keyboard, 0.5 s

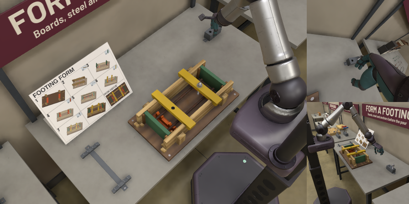R 295 1152 1130, 0 100 1, 5 -1 100, 37, tips 15 20 124, 24 73 125, 6 73 126, -10 40 66, -22 39 60. Base. Camera 2154, -1 85 52, 100 1 0

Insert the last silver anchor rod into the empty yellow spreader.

> d33 f12 w104 k1 q11
